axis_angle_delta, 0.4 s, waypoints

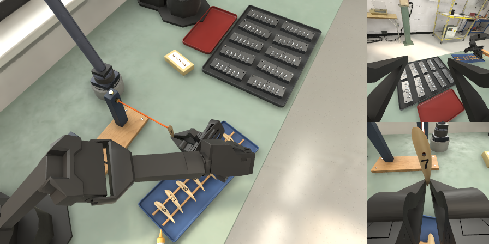R 302 -120 94, -86 16 -48, 16 99 5, 5. L 269 492 334, 79 -53 -31, -53 -84 6, 66. Camera 448 -393 714, -21 46 -87, 91 41 0

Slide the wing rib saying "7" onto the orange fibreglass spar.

right position: -0.4 0.1 0.0; gripper: 0.0
left position: 0.0 0.0 0.0; rotation: 1.00 0.08 0.04 0.1
